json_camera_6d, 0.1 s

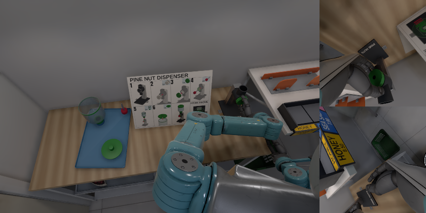R 514 140 787, -14 -83 54, 40 45 79, 7, tips 15 36 124, 21 58 125, 4 58 125. L 407 -23 835, -15 -83 54, -29 -49 -82, 60, tips 15 -9 124, 21 -84 125, 4 -84 125. Base. Camera 836, -3 -55 -84
{"right": {"position": [0.514, 0.140, 0.787], "rotation": [0.905, -0.329, -0.271, 0.403, 0.454, 0.795], "gripper": 0.007, "thumb": [0.015, 0.036, 0.124], "index": [0.021, 0.058, 0.125], "middle": [0.004, 0.058, 0.125]}, "left": {"position": [0.407, -0.023, 0.835], "rotation": [-0.947, 0.276, 0.165, -0.286, -0.488, -0.825], "gripper": 0.060, "thumb": [0.015, -0.009, 0.124], "index": [0.021, -0.084, 0.125], "middle": [0.004, -0.084, 0.125]}, "base": [0.000, 0.000, 0.000]}

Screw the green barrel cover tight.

{"right": {"position": [0.514, 0.140, 0.788], "rotation": [0.905, -0.328, -0.271, 0.403, 0.454, 0.795], "gripper": 0.007, "thumb": [0.016, 0.036, 0.124], "index": [0.021, 0.058, 0.126], "middle": [0.004, 0.058, 0.125]}, "left": {"position": [0.408, -0.022, 0.836], "rotation": [-0.701, 0.468, 0.538, -0.699, -0.301, -0.649], "gripper": 0.061, "thumb": [0.015, -0.009, 0.124], "index": [0.021, -0.085, 0.125], "middle": [0.004, -0.085, 0.125]}, "base": [0.000, 0.000, 0.000]}
